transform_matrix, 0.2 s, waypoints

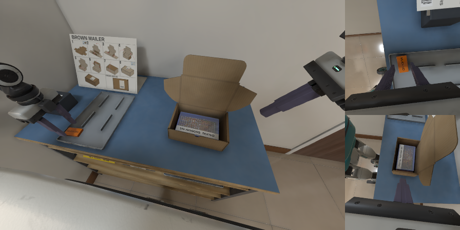R 434 -217 213, 5 43 -90, 100 -7 2, 0. L 327 532 52, 0 0 -100, 100 8 0, 54. Base. Head 12 50. Camera 145 16 477, 63 13 -77, 21 -98 0
right matrix: 0.058 0.997 0.047 0.434 0.900 -0.073 0.429 -0.217 0.432 0.017 -0.902 0.213; gripper: 0.000
left matrix: -0.080 0.997 0.000 0.327 0.997 0.080 0.003 0.532 0.003 0.000 -1.000 0.052; gripper: 0.054
base: 0.000 0.000 0.000
head: 0.210 0.874

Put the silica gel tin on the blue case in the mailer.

right matrix: 0.050 0.997 0.050 0.434 0.902 -0.067 0.426 -0.218 0.428 0.023 -0.903 0.213
left matrix: -0.085 0.996 0.005 0.327 0.996 0.085 0.002 0.530 0.002 0.005 -1.000 0.052
